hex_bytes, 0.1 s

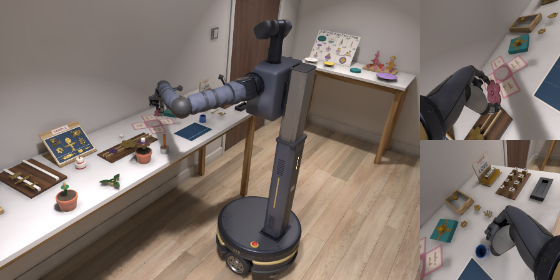R 44 897 2084, -75 67 2, 27 27 92, 0, tips 21 44 81, 18 45 123, 7 44 75, -10 40 66, -22 39 59. L -253 849 1839, -5 100 6, 45 8 -89, 36, tips 15 -10 125, 15 -76 125, 6 -45 62, -10 -43 56, -22 -42 51. Base. Camera 1005, 2 49 87, 100 -4 0

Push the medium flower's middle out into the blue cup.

7E87E77E980C82E817FFF8008008008008008008008008008008008008008008009207C37C481394E7CCC9E800800800800800800800800800800800800800800800800800800
